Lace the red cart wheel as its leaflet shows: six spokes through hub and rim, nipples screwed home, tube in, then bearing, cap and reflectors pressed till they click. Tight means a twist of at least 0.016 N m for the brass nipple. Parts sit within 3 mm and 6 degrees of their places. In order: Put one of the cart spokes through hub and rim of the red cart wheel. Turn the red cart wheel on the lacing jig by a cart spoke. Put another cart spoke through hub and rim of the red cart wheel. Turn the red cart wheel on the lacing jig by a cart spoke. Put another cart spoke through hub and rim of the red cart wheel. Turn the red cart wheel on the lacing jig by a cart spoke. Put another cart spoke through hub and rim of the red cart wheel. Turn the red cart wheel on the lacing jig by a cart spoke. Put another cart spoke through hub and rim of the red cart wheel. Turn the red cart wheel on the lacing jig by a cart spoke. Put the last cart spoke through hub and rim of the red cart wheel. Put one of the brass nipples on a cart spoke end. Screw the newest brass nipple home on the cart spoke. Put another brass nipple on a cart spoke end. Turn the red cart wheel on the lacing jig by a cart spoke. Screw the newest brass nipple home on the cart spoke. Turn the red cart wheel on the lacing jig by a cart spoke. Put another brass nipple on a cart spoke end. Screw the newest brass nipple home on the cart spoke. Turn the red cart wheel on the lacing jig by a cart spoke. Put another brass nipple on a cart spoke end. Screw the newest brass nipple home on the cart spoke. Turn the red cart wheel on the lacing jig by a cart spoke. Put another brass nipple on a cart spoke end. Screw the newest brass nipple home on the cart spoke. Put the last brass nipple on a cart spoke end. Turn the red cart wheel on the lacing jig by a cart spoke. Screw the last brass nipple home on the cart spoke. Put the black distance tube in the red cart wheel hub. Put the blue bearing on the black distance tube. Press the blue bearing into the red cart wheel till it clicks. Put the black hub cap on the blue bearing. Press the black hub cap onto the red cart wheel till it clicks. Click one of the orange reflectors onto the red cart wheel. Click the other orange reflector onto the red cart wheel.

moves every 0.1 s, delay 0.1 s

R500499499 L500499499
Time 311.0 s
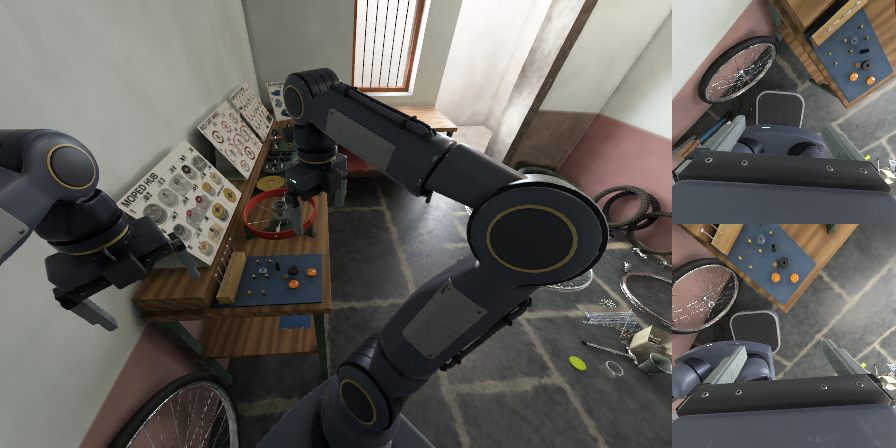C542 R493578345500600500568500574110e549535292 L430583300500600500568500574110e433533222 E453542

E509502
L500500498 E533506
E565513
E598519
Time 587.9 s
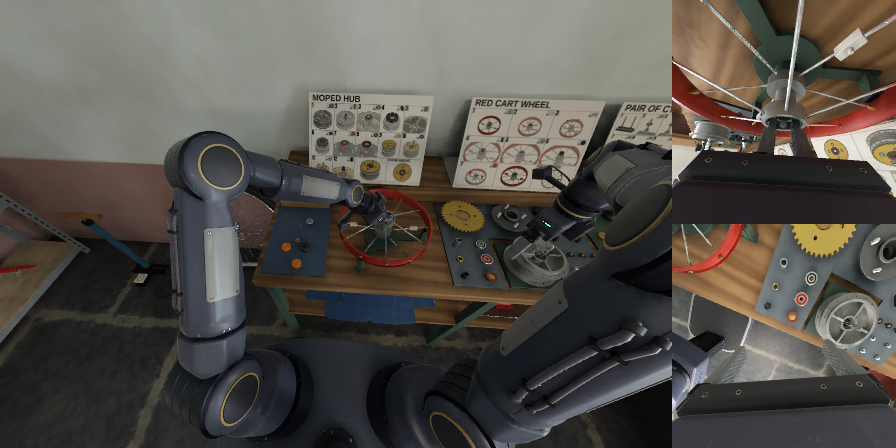C552 R616615327500600500590500543110e567530271 L543641371560574529457500590020e455551317 E505552

L496486500
L490475501500500500518
L475474505
L460481508
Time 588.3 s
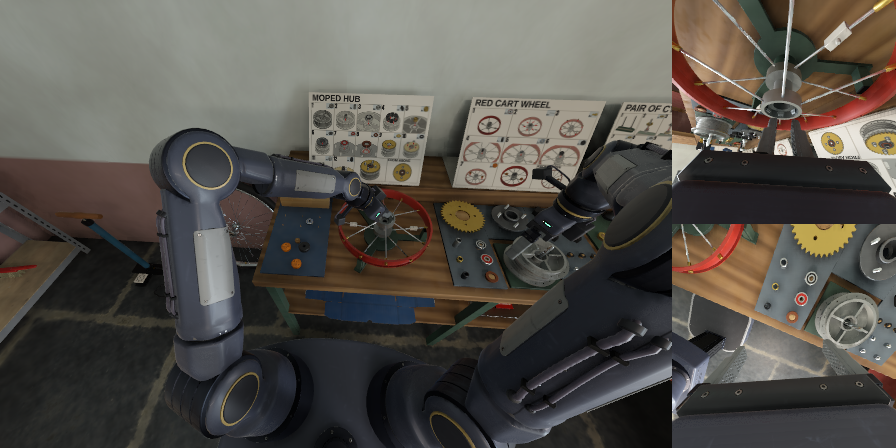C552 R616615327500600500590500543110e567530271 L535632373560574529457500590020e450548314 E505552

L449494511e457504497
L447504512e456510501
L448510512
L448510511
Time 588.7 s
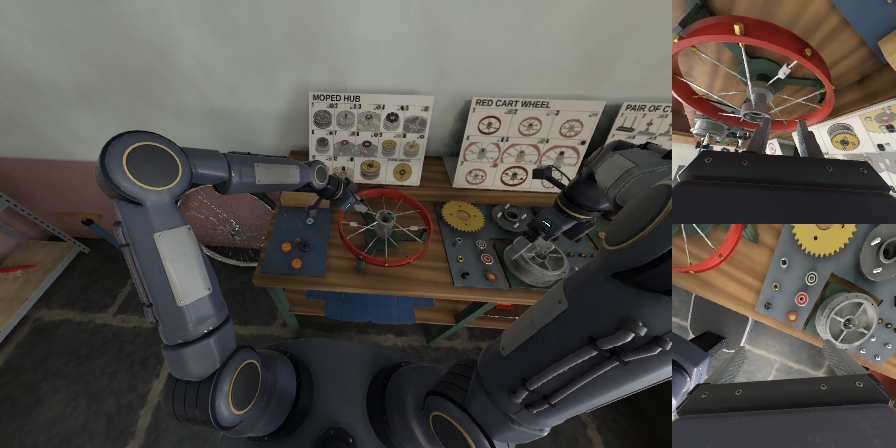C552 R616615327500600500590500543110e567530271 L515634377560574529457500590038e432550313 E505552

L448510511
L447510511
L447511512
L450512511500501500500e469518497
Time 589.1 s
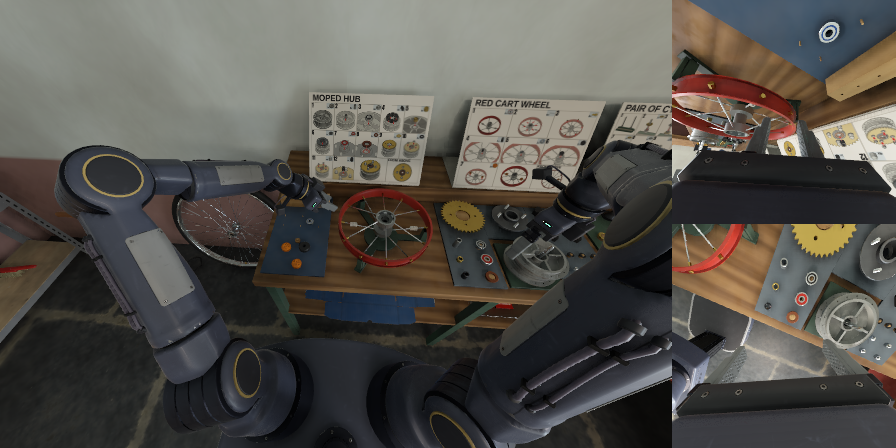C552 R616615327500600500590500543110e567530271 L493638382560574529457500590038e417555310 E505552

L460519509
L470527506
L485532503
L495533501
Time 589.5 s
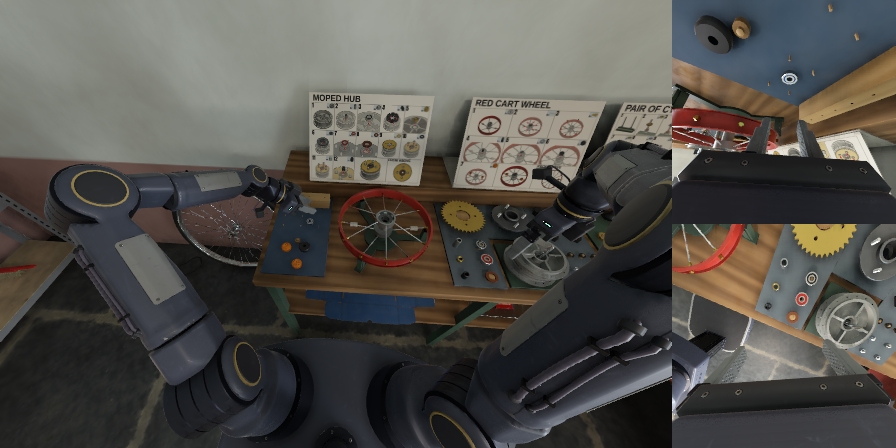C552 R616615327500600500590500543110e568530271 L479650385561574528458500591038e409564312 E505552

L500519499
L500506498
hold
hold
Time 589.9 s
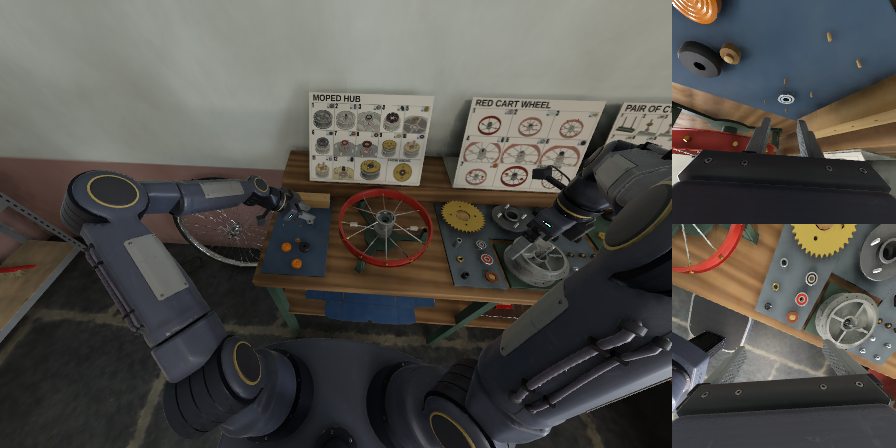C552 R616615327500600500590500543110e567530271 L479655385561574528458500591038e408567314 E505552

hold
hold
hold
L501499500
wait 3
L499506499
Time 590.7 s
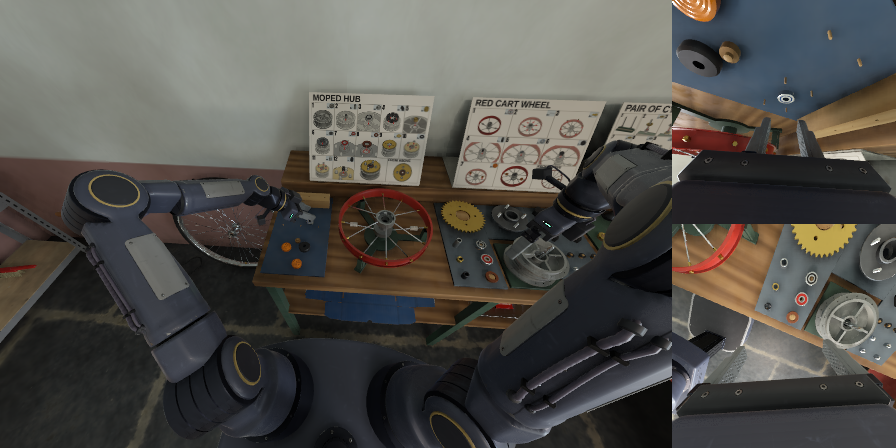C552 R616615327500600500590500543110e568530271 L479655386561574528457500591038e409567314 E505552

L499512498
L499515498
L499513499
L499511499
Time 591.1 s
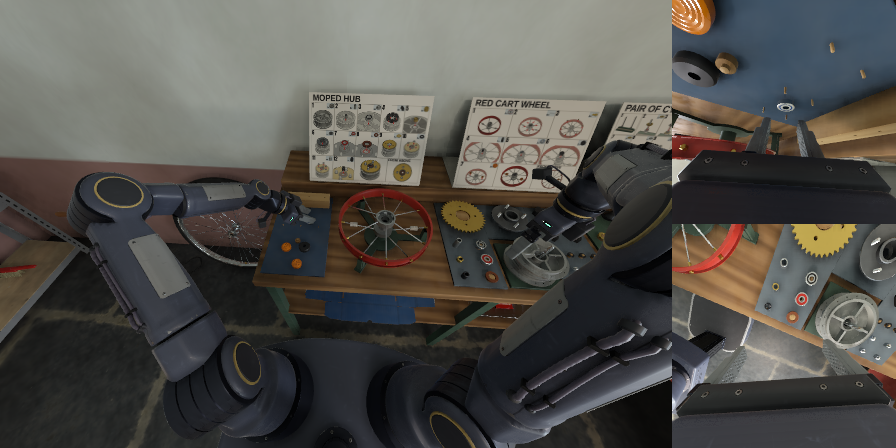C552 R616615327500600500590500543110e568530271 L479660385561574528458500591038e408571316 E505552

L500509499
L500505499
hold
hold
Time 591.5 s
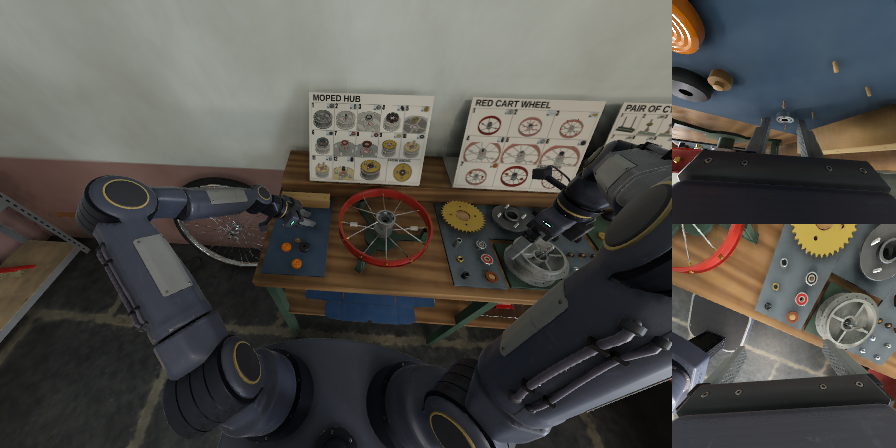C552 R616615327500600500590500543110e568530271 L479663385561574528457500591038e407573317 E505552

L500499499500500500462
hold
hold
hold
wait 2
